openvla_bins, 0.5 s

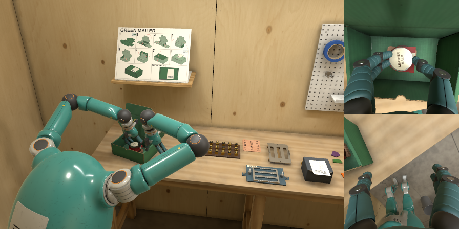R -76 200 1549, 15 80 59, 73 31 -61, 126, tips 0 -75 146, 12 73 147, -12 73 147. L -213 165 1774, 14 67 73, 87 26 -41, 43, tips 0 30 145, 12 -27 146, -12 -32 147. Base. Camera 1863, -2 -88 -47

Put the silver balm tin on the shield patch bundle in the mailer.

128 128 128 128 128 128 199 128 141 128 128 112 129 128 112 129 128 128 128 128 128 128 97 128 141 131 128 121 129 128 114 131 128 128 128
